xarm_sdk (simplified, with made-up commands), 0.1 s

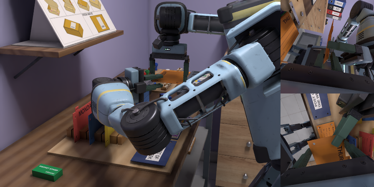R 333 6 1054, 0 0 -100, 100 0 0, 104. L 363 28 1049, -65 -76 0, 0 1 100, 22. Base. Camera 73 1080 1357, 31 -90 -31, -95 -32 0
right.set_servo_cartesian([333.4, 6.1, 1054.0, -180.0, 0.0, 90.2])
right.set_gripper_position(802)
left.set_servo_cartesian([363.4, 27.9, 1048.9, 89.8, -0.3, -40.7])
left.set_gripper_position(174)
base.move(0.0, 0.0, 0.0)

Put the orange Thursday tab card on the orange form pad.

right.set_servo_cartesian([333.4, 6.1, 1053.9, -180.0, 0.0, 90.3])
right.set_gripper_position(726)
left.set_servo_cartesian([364.0, 29.1, 1048.9, 89.8, -0.3, -40.6])
